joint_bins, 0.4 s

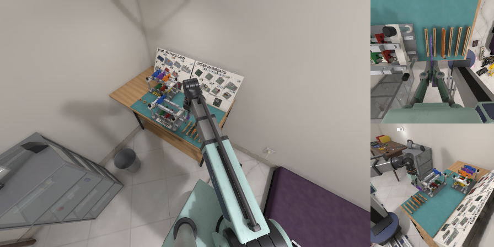R joints -49 98 82 82 0 -98 49, 453 468 195, 1 -1 -100, 0 -100 1, 0. Torso joints 647. Base. Camera 15 210 826, 47 32 -82, 56 -83 0

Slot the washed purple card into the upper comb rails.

112 133 157 157 128 123 144 0 128 128 128 128
